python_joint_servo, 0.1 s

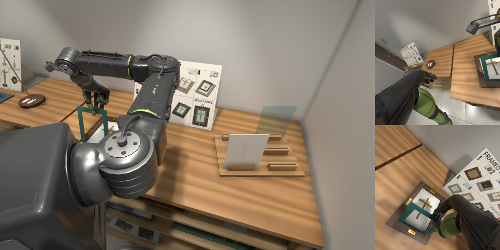R joints 93 28 -87 95 74 -97 97, 504 -100 172, -27 16 -95, 80 -51 -31, 3, tips 15 36 124, 23 53 125, 6 55 125, -10 43 56, -22 42 51. L joints 100 49 -70 120 75 -98 67, 447 172 312, 0 0 -100, -100 0 0, 96, tips 15 12 123, 21 -106 124, 4 -106 125, -13 -107 122, -28 -104 102. Torso joints 346. Base. Camera -202 -248 630, 72 -24 -65, -31 -95 0
right.servo_j([1.626, 0.494, -1.527, 1.656, 1.297, -1.691, 1.700])
right.gripper.move(0.003)
right.move_thumb(0.015, 0.036, 0.124)
right.move_index(0.023, 0.053, 0.125)
right.move_middle(0.006, 0.055, 0.125)
right.move_ring(-0.010, 0.043, 0.056)
right.move_little(-0.022, 0.042, 0.051)
left.servo_j([1.754, 0.856, -1.220, 2.097, 1.308, -1.711, 1.171])
left.gripper.move(0.096)
left.move_thumb(0.015, 0.012, 0.123)
left.move_index(0.021, -0.106, 0.124)
left.move_middle(0.004, -0.106, 0.125)
left.move_ring(-0.013, -0.107, 0.122)
left.move_little(-0.028, -0.104, 0.102)
torso.move(0.346)
base.move(0.000, 0.000, 0.000)

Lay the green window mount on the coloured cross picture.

right.servo_j([1.613, 0.498, -1.524, 1.601, 1.302, -1.671, 1.644])
right.gripper.move(0.041)
right.move_thumb(0.015, 0.014, 0.124)
right.move_index(0.023, 0.078, 0.125)
right.move_middle(0.006, 0.077, 0.125)
right.move_ring(-0.010, 0.039, 0.060)
right.move_little(-0.021, 0.039, 0.054)
left.servo_j([1.754, 0.856, -1.219, 2.099, 1.309, -1.712, 1.172])
